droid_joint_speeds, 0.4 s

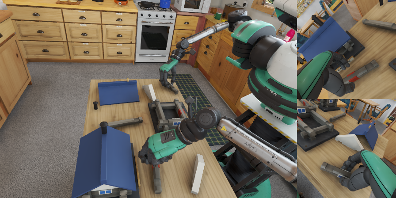R joints 94 134 -104 132 113 -35 -21, 306 -405 766, -2 31 -95, 100 7 0, 17, tips 15 29 125, 24 60 126, 6 61 125, -10 40 66, -21 40 59. L joints 87 30 -78 99 48 -69 49, 589 -1 795, 0 0 -100, -93 37 0, 43, tips 15 -18 124, 24 -76 126, 6 -76 126, -10 -40 66, -22 -39 60. Torso joints 141. Base. Camera 798 275 1280, -39 -70 -60, -90 42 10

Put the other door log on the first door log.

[0.00, 0.02, 0.16, 0.04, 0.06, -0.14, 0.03, 1.00, 0.002, 0.030, -0.010, -0.001, -0.020, -0.005, 0.000, -0.018, -0.007, 0.000, 0.000, -0.011, -0.001, 0.000, -0.008, 0.00, 0.00, 0.00, 0.00, 0.00, 0.00, 0.00, 0.55, 0.000, 0.000, 0.000, 0.000, 0.000, 0.000, 0.000, 0.000, 0.000, 0.000, 0.000, 0.000, 0.000, 0.000, 0.000, 0.000, 0.000, 0.000, 0.000]
